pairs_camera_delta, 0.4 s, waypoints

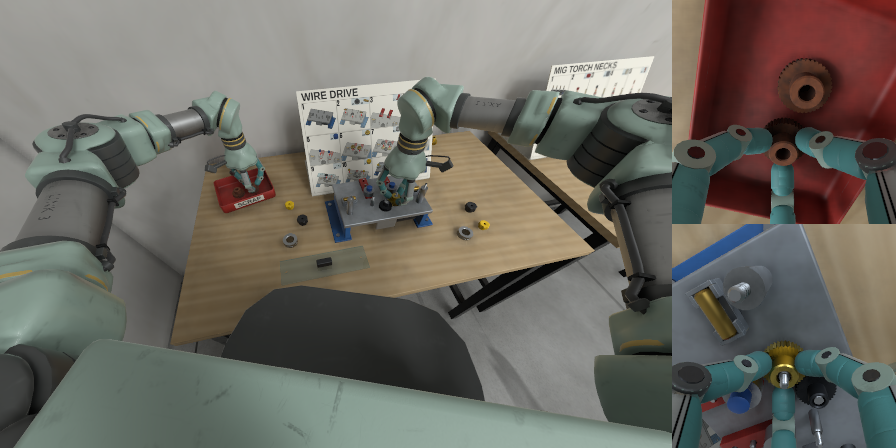R 163 -78 611, 0 60 80, -69 58 -43, 21, tips 0 -19 146, 17 8 146, -16 9 146. L -278 -131 739, 0 60 80, -96 -21 16, 21, tips 0 19 146, 16 -10 146, -15 -10 146. Base. Camera 540, 0 -60 -80

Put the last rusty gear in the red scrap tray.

R: position x=+0 y=-14 z=-27 rotation rx=+0.2 ry=-0.1 rz=+0.1 grip=+10 thumb thumb_x=+0 thumb_y=-4 thumb_z=+0 index index_x=+4 index_y=+4 index_z=+0 middle middle_x=-5 middle_y=+3 middle_z=+1 | L: position x=+5 y=-18 z=-24 rotation rx=-0.4 ry=+0.4 rz=-0.3 grip=+13 thumb thumb_x=+0 thumb_y=+6 thumb_z=+0 index index_x=+6 index_y=-3 index_z=+0 middle middle_x=-7 middle_y=-3 middle_z=+0 | base forward=+0 left=+0 turn_left=+0.0
